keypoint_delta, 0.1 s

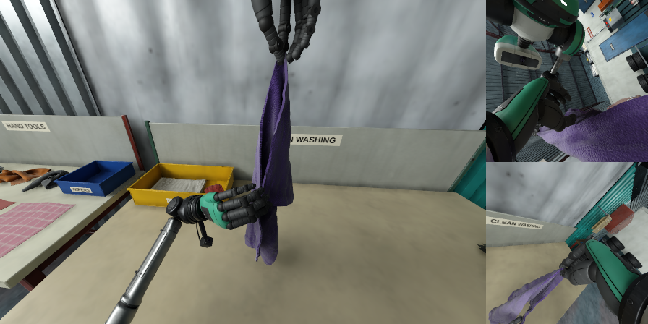R 70 -35 333, 25 95 16, 80 -30 52, 0, tips 14 41 124, 23 50 126, 3 49 125, -13 47 122, -28 49 110. L 38 232 270, 92 -29 25, -14 35 93, 30, tips 15 -24 124, 21 -69 126, 4 -69 126, -12 -70 122, -28 -71 109. Base. Head 6 24. Camera 1396, 0 46 89, 100 1 0

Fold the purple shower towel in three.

R500500500t503521491i497486494m501496498r500500500l500501500 L500500500499502504500499496t500500500i500500500m500500500r500500500l500500500 B500500500
